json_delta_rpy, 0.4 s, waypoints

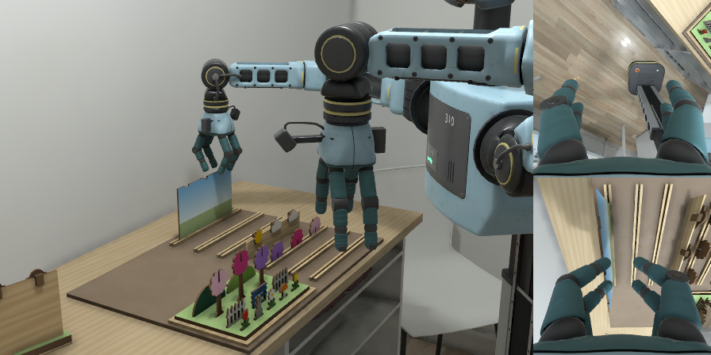R 486 -527 174, 0 2 -100, -79 61 1, 29, tips 19 -22 131, 19 22 131, -19 22 131, -19 -22 131. L 363 304 335, 0 0 -100, 0 -100 0, 112, tips 19 66 131, 19 -66 131, -19 -66 131, -19 66 131. Base. Camera 569 1188 676, -11 -95 -30, -99 12 -1

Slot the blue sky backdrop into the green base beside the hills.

{"right": {"position": {"x": -3.4, "y": -56.1, "z": -11.9}, "rotation": {"roll": -0.6, "pitch": -0.1, "yaw": 0.0}, "thumb": {"thumb_x": 0.0, "thumb_y": -1.0, "thumb_z": 0.1}, "index": {"index_x": 0.0, "index_y": 0.8, "index_z": 0.1}, "middle": {"middle_x": 0.0, "middle_y": -0.1, "middle_z": 0.1}, "ring": {"ring_x": 0.0, "ring_y": -0.3, "ring_z": 0.0}}, "left": {"position": {"x": 0.2, "y": -0.3, "z": 0.0}}, "base": {"forward": 0.0, "left": 0.1, "turn_left": 0.0}}
